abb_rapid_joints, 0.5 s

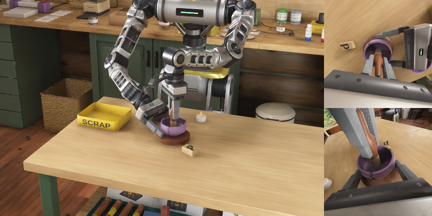R joints 42 14 -49 67 -95 39 -54, 573 51 36, 36 83 -43, 92 -40 0, 92. L joints 69 0 -46 47 -137 103 161, 578 67 98, 0 0 -100, -78 -62 0, 25. Torso joints 436. Camera 2099 496 815, -87 -27 -40, -30 96 0
T_ROB_R: MoveAbsJ [42.0,13.6,-48.6,66.9,-95.0,39.4,-53.9], vmax, fine, tool0;
T_ROB_R: g_MoveTo 91.6;
T_ROB_L: MoveAbsJ [68.6,0.1,-45.8,47.3,-136.9,103.3,161.1], vmax, fine, tool0;
T_ROB_L: g_MoveTo 24.7;
Set_torso [436.0];

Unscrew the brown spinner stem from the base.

T_ROB_R: MoveAbsJ [42.0,13.5,-49.2,65.9,-95.7,39.7,-53.9], vmax, fine, tool0;
T_ROB_L: MoveAbsJ [68.9,-0.2,-45.9,46.5,-136.8,103.0,160.6], vmax, fine, tool0;
T_ROB_L: g_MoveTo 43.7;
